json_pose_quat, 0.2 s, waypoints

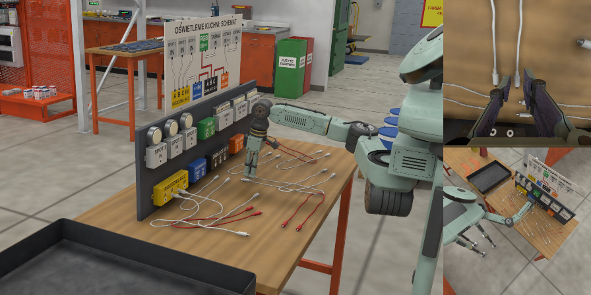R 751 -324 47, 12 2 -99, -12 99 0, 22. Base. Camera 118 1287 729, 40 -86 -32, -90 -44 3
{"arm": {"position": [0.751, -0.324, 0.047], "rotation": [0.062, -0.060, 0.996, 0.005], "gripper": 0.022}, "base": [0.000, 0.000, 0.000]}

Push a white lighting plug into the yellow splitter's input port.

{"arm": {"position": [0.751, -0.324, 0.024], "rotation": [0.060, -0.056, 0.997, 0.007]}}
